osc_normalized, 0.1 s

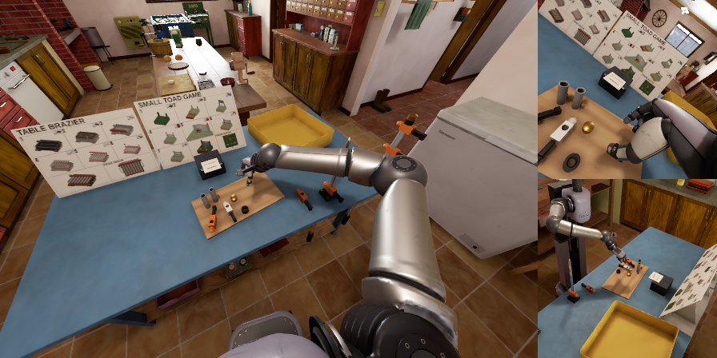R 575 -52 162, -4 25 -97, 99 16 0, 25, tips 13 13 104, 12 65 106, 5 36 63, -8 34 55. Base. Head -15 49. Camera 127 -22 659, 64 -17 -75, -26 -97 0

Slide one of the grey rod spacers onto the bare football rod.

[0.032, 0.088, -0.008, 0.057, 0.003, -0.102, 0.37, 0.000, 0.000, 0.000, 0.000, 0.000, 0.000, 0.000, 0.000, 0.000, 0.000, 0.000, 0.000, 0.000, 0.000, 0.000, 0.000, 0.000]
